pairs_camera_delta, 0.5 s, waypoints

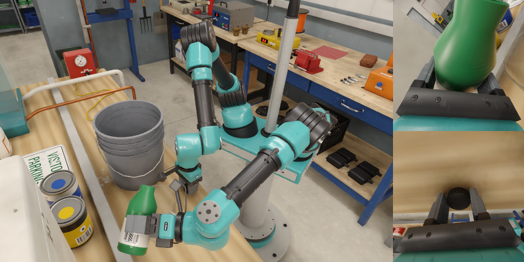R -29 202 1002, 0 80 60, -62 -47 63, 42. L -148 231 676, -99 -1 16, 15 33 93, 71. Camera 783, 0 -80 -60

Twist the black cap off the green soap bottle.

R: position x=+0 y=+2 z=+1 grip=+26 | L: position x=+0 y=-1 z=+0 grip=-10
